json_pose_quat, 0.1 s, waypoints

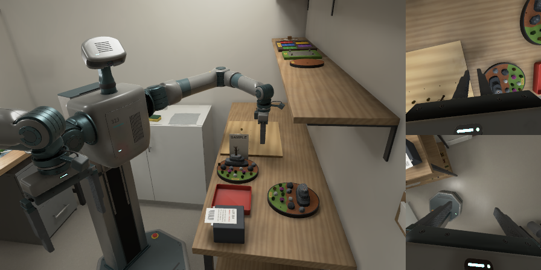R 433 -443 322, 0 0 -100, 0 -100 0, 128. L 515 522 122, 1 0 -100, 33 -94 1, 24. Base. Camera 975 -660 780, -52 73 -44, 83 55 -6
{"right": {"position": [0.433, -0.443, 0.322], "rotation": [0.001, -1.000, 0.000, 0.001], "gripper": 0.128}, "left": {"position": [0.515, 0.522, 0.122], "rotation": [0.002, 0.986, 0.169, 0.003], "gripper": 0.024}, "base": [0.000, 0.000, 0.000]}

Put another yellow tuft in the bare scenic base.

{"right": {"rotation": [0.001, -1.000, 0.000, 0.000]}, "left": {"position": [0.460, 0.580, 0.123], "rotation": [0.000, 0.984, 0.181, 0.002], "gripper": 0.027}}
